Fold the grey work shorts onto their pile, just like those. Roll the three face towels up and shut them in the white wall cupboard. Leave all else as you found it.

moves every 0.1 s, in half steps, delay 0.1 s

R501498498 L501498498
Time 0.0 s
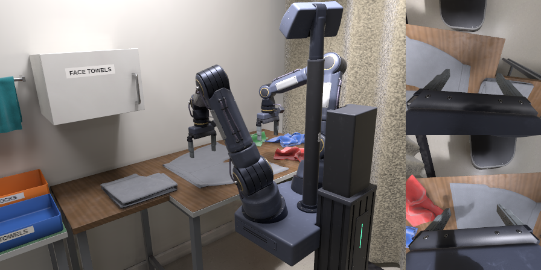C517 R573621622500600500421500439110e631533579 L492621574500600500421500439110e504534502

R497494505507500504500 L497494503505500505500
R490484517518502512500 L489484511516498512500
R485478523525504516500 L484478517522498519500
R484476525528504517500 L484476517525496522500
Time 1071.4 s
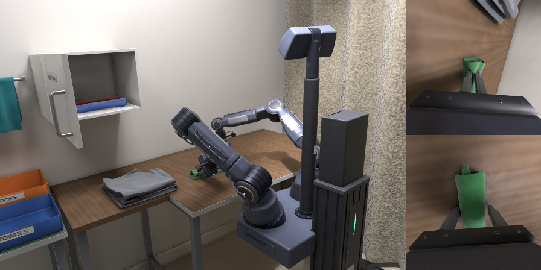C517 R519667649510599486557483420067e587591639 L484663620454563562463423551009e479574535

hold
R500498500500500500497
hold
hold
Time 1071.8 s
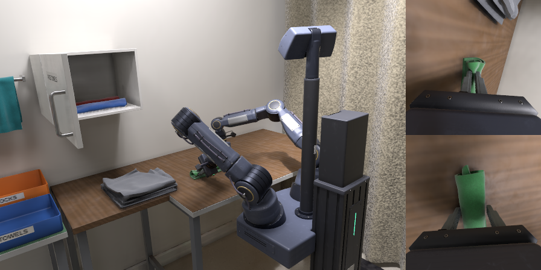C517 R518667649510599486557483420061e587591639 L484663620454563562463423551009e479574535

R501498498
R501498498500500500497
hold
R502498499500500500497
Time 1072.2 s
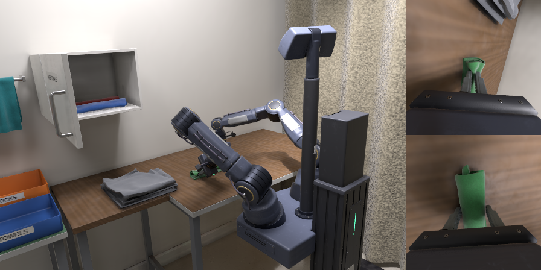C517 R519666649510598486557483420058e587591639 L484663620454563562463423551009e479574535

hold
R502498499501500502497
hold
R501498498500500500497
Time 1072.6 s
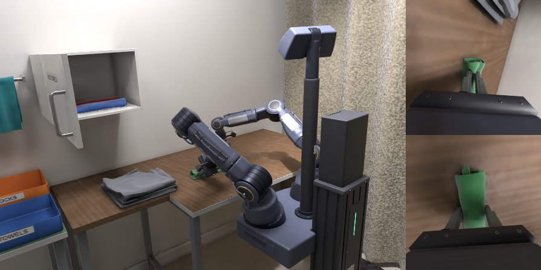C517 R519666649509599486557483420052e588591639 L484663620454563562463423551009e479574535

R501498498
R501498498500500500497
hold
R502498499500500500497
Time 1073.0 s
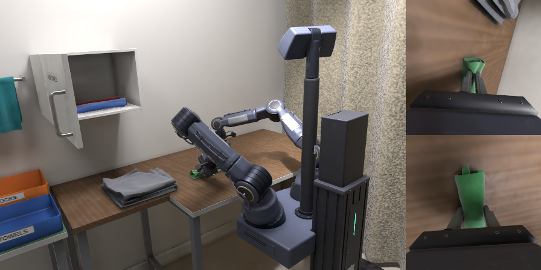C517 R519666649510599486557483420046e588591639 L484663620454563562463423551009e479574535

hold
R500498500500500500497
hold
R501498498
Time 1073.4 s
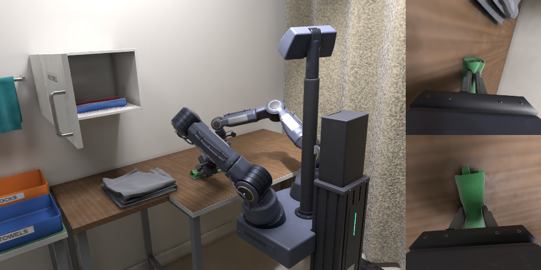C517 R518666649510599486557483420040e587591639 L484663620454563562463423551009e479574535

hold
R502498499500500500497
hold
R501498498500500500497
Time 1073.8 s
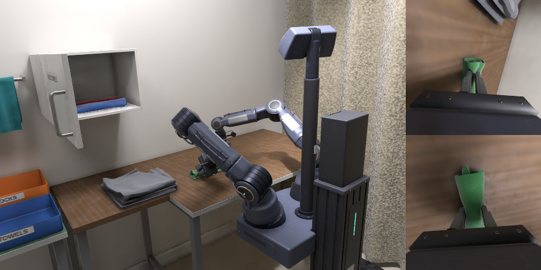C517 R519666649510599486557483420037e587591639 L484663620454563562463423551009e479574535

R501498498
R501498498502500499497
hold
R502500499500500500500
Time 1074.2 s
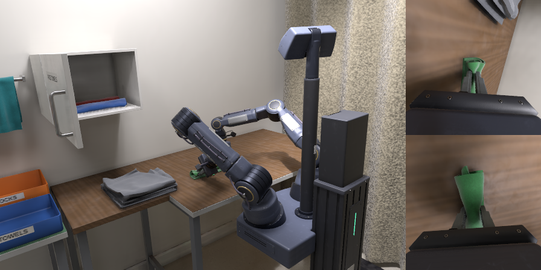C517 R519666649510599487557483420031e587591639 L484663620454563562463423551009e479574535

hold
R502498499500500500497
hold
R499498498500500500497
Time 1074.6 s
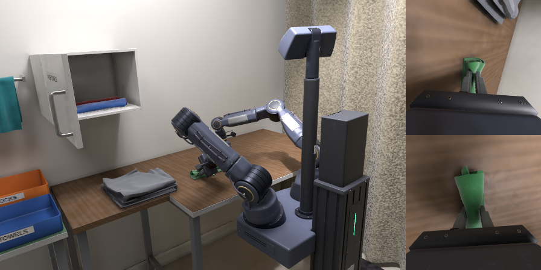C517 R519666649510599486557483420029e587591639 L484663620454563562463423551009e479574535

hold
R501498498500500500497
R502498499
hold
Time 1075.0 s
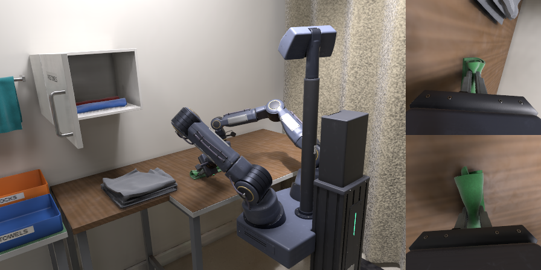C517 R519666649510599486557483420024e587591639 L484663620454563562463423551009e479574535

hold
hold
R501498498500500500497
hold
R502500499501500502497
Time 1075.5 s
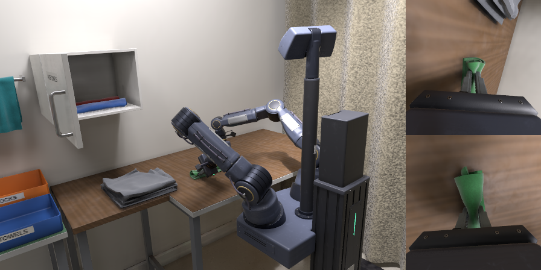C517 R519666649510599486557483420022e587591639 L484663620454563562463423551009e479574535

R502500499
R502500499500500500497
hold
hold
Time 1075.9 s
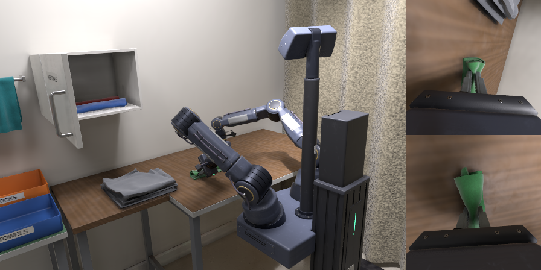C517 R519666649510599486557483420019e587591639 L484663620454563562463423551009e479574535

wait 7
L502498499500500500516
hold
hold
hold
hold
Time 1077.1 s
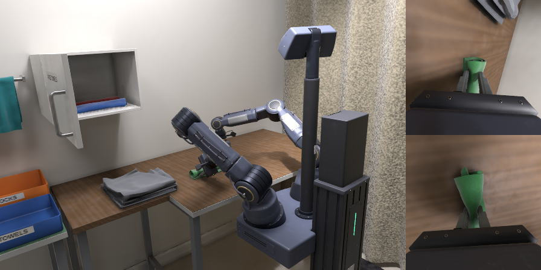C517 R519666649510599486557483420019e587591639 L484663620454564562463423551025e479574535

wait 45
L500498500
L498496501
L498494501499500498500
hold
hold
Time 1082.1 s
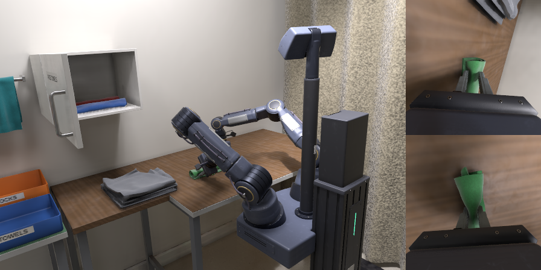C517 R519666649510599486557483420019e587591639 L483663621455564562462423552025e479573534

hold
L506496492497500497500
L515492479488500493500
L518484476482500488500
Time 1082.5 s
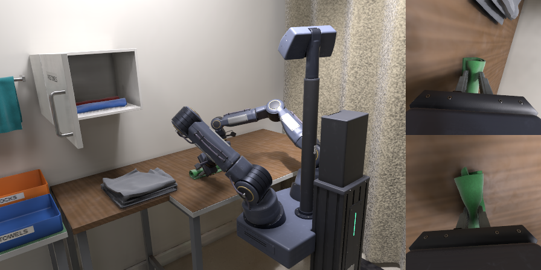C517 R518666649510599486557483420019e587591639 L485662619456567560460426554025e481571533

L514480484477500485500
L512476497477500483500
L512472507474500482500
L514470513474500480500
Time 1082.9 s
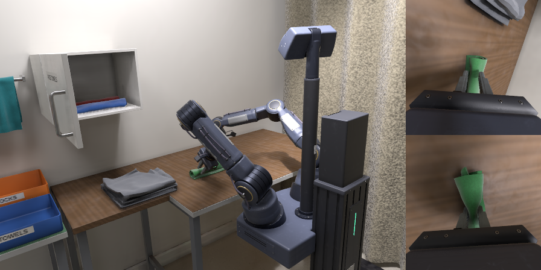C517 R519666649510599486557483420019e587591639 L487658618464580548453441565025e486566529

L514470515474500480500
L512478515474500480540e481522522
L512490513474500480540
L510498514474500480540
